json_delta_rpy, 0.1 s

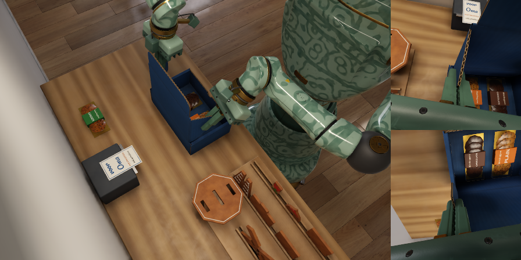R 580 -206 1028, 15 1 -99, -6 100 0, 2. L 581 8 996, 68 -13 -72, -18 -98 0, 2. Base. Camera 871 312 1793, -29 -34 -89, -80 59 3

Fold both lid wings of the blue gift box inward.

{"right": {"position": {"x": 0.1, "y": 1.6, "z": 0.1}, "rotation": {"roll": 0.0, "pitch": -0.1, "yaw": -2.3}, "grip": 0.00}, "left": {"position": {"x": 0.3, "y": -1.1, "z": 0.0}, "rotation": {"roll": 0.1, "pitch": -0.1, "yaw": 1.7}, "grip": 0.00}}
